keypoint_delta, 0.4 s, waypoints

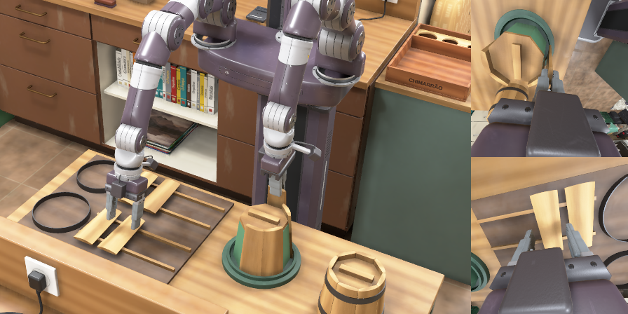R -243 1281 1488, -11 97 -22, -89 1 47, 64. L 141 1162 1478, 5 99 9, 46 -10 88, 9. Base. Camera 2149, 2 59 81, 100 -3 0

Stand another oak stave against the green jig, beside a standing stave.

R501515496498500501497498499 L499514498494501491502499507 B500500500
